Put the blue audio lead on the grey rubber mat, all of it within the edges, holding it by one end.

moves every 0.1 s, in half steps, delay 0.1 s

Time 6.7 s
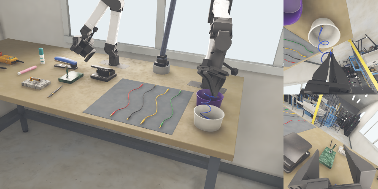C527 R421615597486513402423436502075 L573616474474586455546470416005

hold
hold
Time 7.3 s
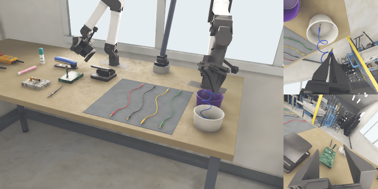C527 R421615597486513402423436502075 L572611472473582450549467420005

L501358506494452529500
L496358515498450534500
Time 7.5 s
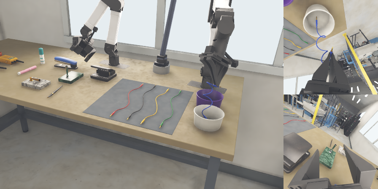C527 R421615597486513402423436502075 L572599470473577442558466426005

L484372523501454535500
L473390528505460535500
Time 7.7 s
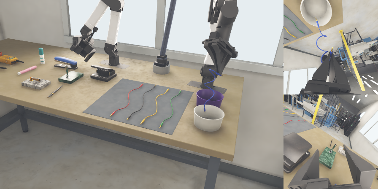C527 R421615597486513402423436502075 L572586469472571436568468434005

L457410531507468534500
L440424532507474534500
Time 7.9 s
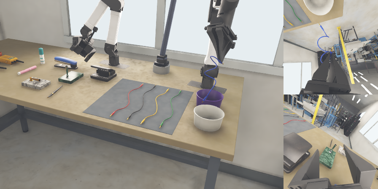C527 R421615597486513402423436502075 L570576470471567432576473441005

L421442535508480536500
L405456533509484538500
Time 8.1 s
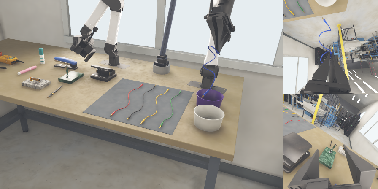C527 R421615597486513402423436502075 L565569472468564430580479444005

L390470534512486541500
L376480531516488543500
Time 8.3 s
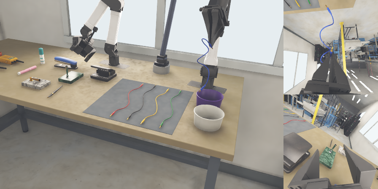C527 R421615597486513402423436502075 L557566474463562430582487445005

L362488531521488545500
L349490526524486546500
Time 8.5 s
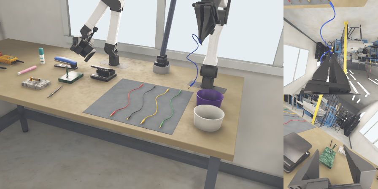C527 R421615597486513402423436502075 L547565478457561433583497444005

L343490523529484548500
L338490522533480547500
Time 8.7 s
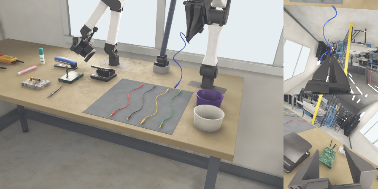C527 R421615597486513402423436502075 L536564480451560437582509444005

L338492522537478547500
L337496525543476544500
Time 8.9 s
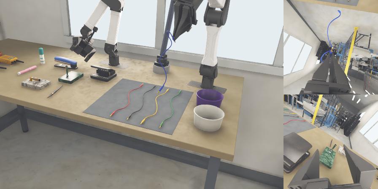C527 R421615597486513402423436502075 L523564482445559441582522446005

L339498524546476542500
L340500526547474540500
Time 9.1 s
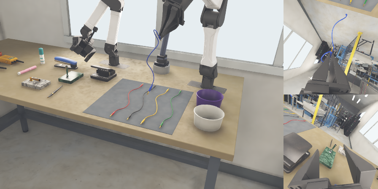C527 R421615597486513402423436502075 L511564484441559445580535451005

L348508533548474537500
L358514542547474535500
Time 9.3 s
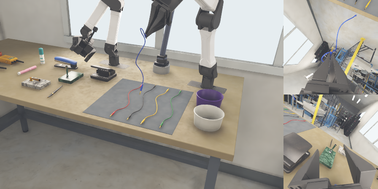C527 R421615597486513402423436502075 L498562486436557448577548457005

L375526545546476532500
L386534544545476530500
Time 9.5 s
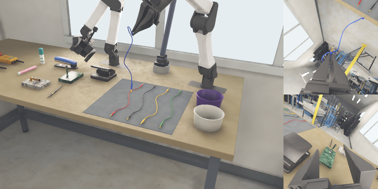C527 R421615597486513402423436502075 L487564490433557452574558465005

L401542544543476526500
L413544545542474524500
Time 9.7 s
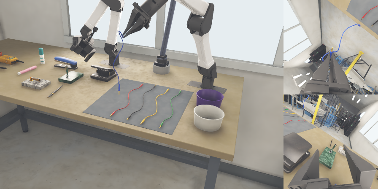C527 R421615597486513402423436502075 L480569494432560457572564475005

L431552550542474518500
L449556557538478511500
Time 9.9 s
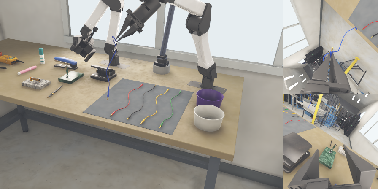C527 R421615597486513402423436502075 L474575498432562461571569486005

L469566565529486506500
L485578571521496501500
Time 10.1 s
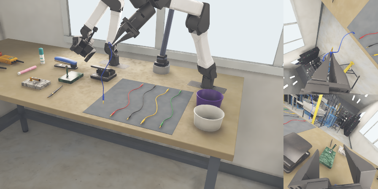C527 R421615597486513402423436502075 L471581503433566465571570496005

L499592578514502496500
L506594579507508497500
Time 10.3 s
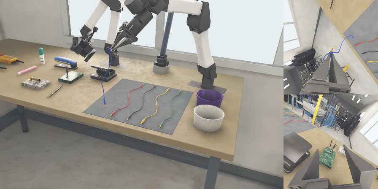C527 R421615597486513402423436502075 L471589510435570470573568501005

L509598580504510498500
L511598581500512500500
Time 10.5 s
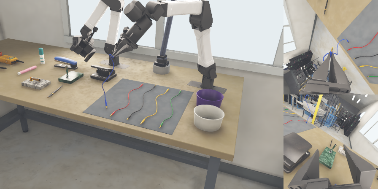C527 R421615597486513402423436502075 L473598517437573474576566501005

L511598581499512503500
L509596580498514505500
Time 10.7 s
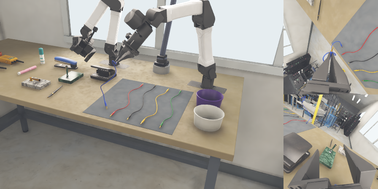C527 R421615597486513402423436502075 L475608524439576478578563499005

L508594583497514508500
L508590583496516511500
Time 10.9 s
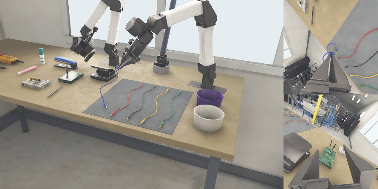C527 R421615597486513402423436502075 L478617531439577481579561496005

L507582585494518511500
L507574585495518513500
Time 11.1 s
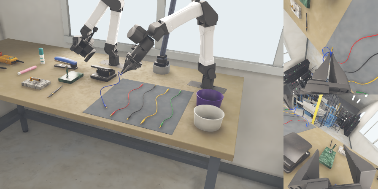C527 R421615597486513402423436502075 L480626539440578485580560493005

L506564583494518516500
L508556578495518518500
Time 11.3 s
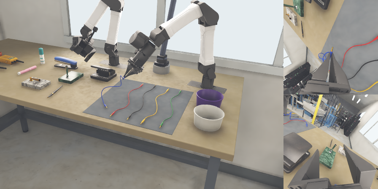C527 R421615597486513402423436502075 L483633546439578488579560488005

L504546571496516520500
L503534563496516520500
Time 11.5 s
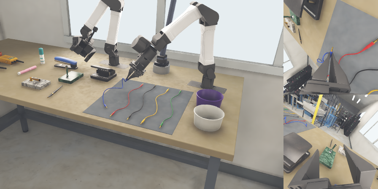C527 R421615597486513402423436502075 L485639554438578491578560483005

L499522554496514520500
L495512546496512520500
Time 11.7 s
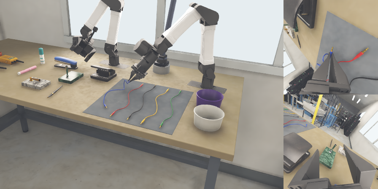C527 R421615597486513402423436502075 L487644559436577494576562480005

L494506538497510517500
L494500529498508514500
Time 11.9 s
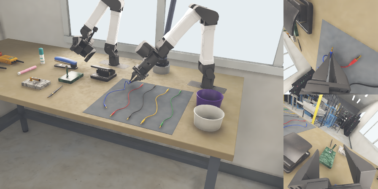C527 R421615597486513402423436502075 L488646562434575496574563477005

L492494517
hold
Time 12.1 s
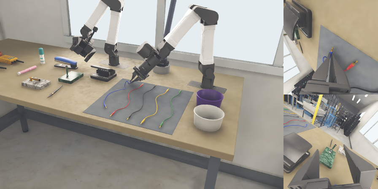C527 R421615597486513402423436502075 L488646565433574497572565475005

hold
hold
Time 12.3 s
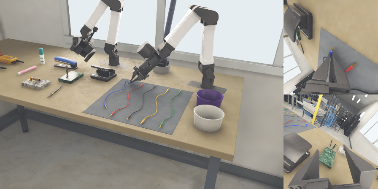C527 R421615597486513402423436502075 L488646565431573498571566475005

L493494499
L494494501499498503516
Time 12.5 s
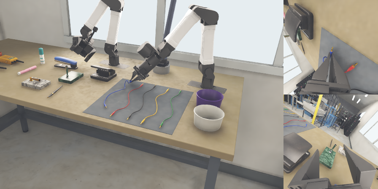C527 R421615597486513402423436502075 L488646565431572498570566475005

hold
hold
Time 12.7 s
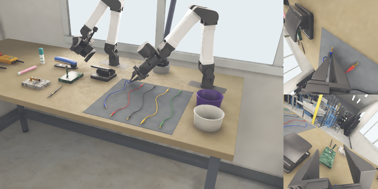C527 R421615597486513402423436502075 L488646566431572498570566474021

L495494498499498503500
L496494497499498503504
